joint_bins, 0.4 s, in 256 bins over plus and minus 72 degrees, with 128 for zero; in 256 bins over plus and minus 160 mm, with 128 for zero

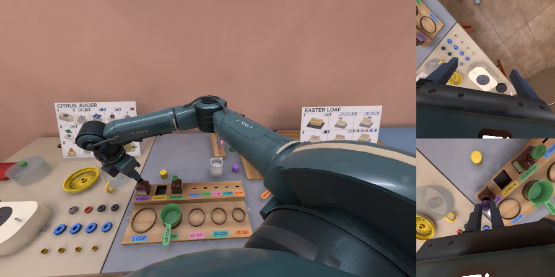R joints 87 13 -94 80 -100 93 134, 505 -49 152, 7 -17 -98, -92 -39 0, 18. L joints 126 60 -99 95 -69 111 -142, 420 332 401, -1 0 -100, 0 100 0, 110. Torso joints 484. Base. Head -40 38. Camera 96 -55 565, 61 -50 -61, -64 -77 0

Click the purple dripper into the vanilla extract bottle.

127 129 127 129 126 127 128 0 128 128 128 128 128 128 128 255 128 128 128 128 128 128
